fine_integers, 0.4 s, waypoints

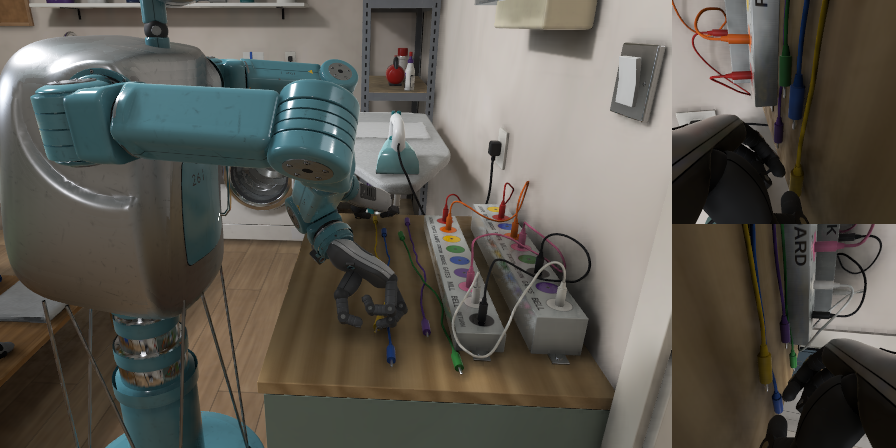R 449 -220 20, -3 -73 -68, 99 -11 7, 9, tips 17 30 107, 18 64 108, 6 44 74. L 461 270 13, 5 73 -68, -100 0 -7, 10, tips 18 -29 106, 18 -65 108, 7 -44 74. Base. Camera 445 -842 436, -7 93 -37, 100 7 0
44905,-21974,2000,18432,16031,-7365,908,1738,2982,10659,1776,6419,10764,614,4360,7438,46087,26990,1281,-17472,16867,6823,980,1763,-2946,10646,1753,-6468,10760,663,-4386,7409,0,0,0

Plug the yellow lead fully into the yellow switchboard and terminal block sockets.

44549,-22004,314,19313,15255,-7816,900,1741,2961,10661,1774,6402,10754,611,4363,7452,46056,26755,-35,-17475,16872,6809,1018,1709,-2895,10648,1744,-6446,10759,660,-4361,7378,2,0,1
